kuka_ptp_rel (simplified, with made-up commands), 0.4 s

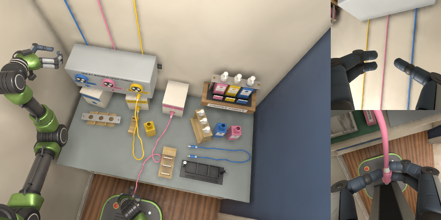R joints -54 -34 122 4 -51 147, 244 -50 754, 24 -14 -96, -18 -98 10, 8, tips 0 -12 126, 12 11 130, -12 14 130. L joints 12 61 112 -2 -104 -109, 706 279 1440, 77 -43 -47, 48 88 0, 29, tips 0 23 129, 12 -22 130, -12 -23 130. Torso joints 616. Base. Camera 251 -248 2173, 37 8 -93, 19 -98 -1

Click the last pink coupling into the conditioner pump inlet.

R: PTP_REL {A1 -0.04, A2 -0.53, A3 5.88, A4 -0.30, A5 -5.33, A6 0.52}
R: GRIP(0.0)
L: GRIP(28.6)
